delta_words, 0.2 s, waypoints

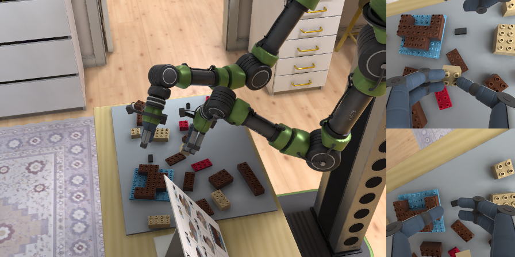R -155 1122 1121, -25 96 -10, 12 14 98, 22, tips 0 -19 129, 12 19 130, -12 19 130. L -20 1135 1121, -45 87 -21, -3 22 98, 18, tips 0 18 130, 12 -17 130, -12 -17 131. Base. Camera 1200, 0 68 73, 100 0 0

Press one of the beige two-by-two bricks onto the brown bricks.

R left 25 up 10 away 85 tipaway 13 ccw 9 tipleft 17 open 1t500499501i500500500m500501501 L left 40 up 20 near 40 tipnear 37 cw 40 tipleft 16 close 15t500487492i500509496m500510495 B500500500
